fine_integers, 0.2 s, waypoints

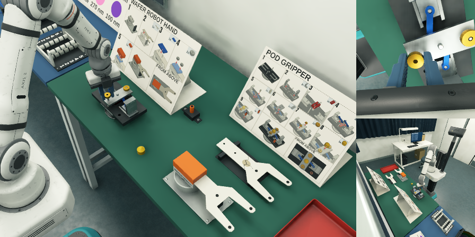R 481 192 106, 0 0 -100, 96 -26 0, 23. Base. Camera 24 -737 1142, 42 49 -76, 75 -66 0
48101,19153,10642,-24963,-19068,-45,2350,0,0,0

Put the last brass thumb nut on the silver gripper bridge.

48115,19158,10419,-24961,-19071,-49,41,0,1,0
